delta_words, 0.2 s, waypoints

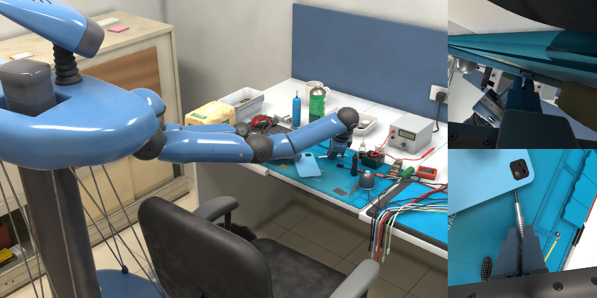R 346 996 1713, -11 88 46, 11 -45 88, 9. L 222 993 1704, 90 43 -11, 5 13 99, 3. Base. Camera 1774, -2 49 87, 100 4 0

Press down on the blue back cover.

R left 2 down 3 away 1 ccw 1 tipleft 1 close 3 L left 5 down 17 near 2 tipleft 1 open 4 B500500500
